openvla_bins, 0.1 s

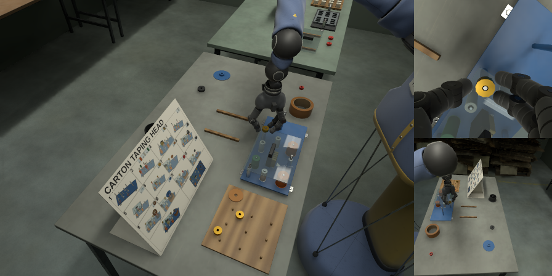R 231 -44 1153, 0 69 73, 99 -8 8, 30, tips 0 -27 177, 15 26 178, -15 26 178. Base. Camera 903, 0 -69 -73

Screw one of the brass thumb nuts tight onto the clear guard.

128 128 128 128 102 100 50 128 128 128 128 128 128 128 128 128 128 128 128
